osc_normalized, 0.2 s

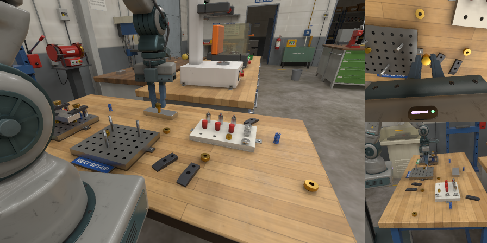R 433 -90 154, 0 -1 -100, -8 -100 1, 18. Base. Camera -71 -238 342, 89 13 -44, 13 -99 -3

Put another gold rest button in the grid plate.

[-0.063, 0.264, -0.014, 0.000, 0.000, 0.000, 0.99, 0.000, 0.000, 0.000]
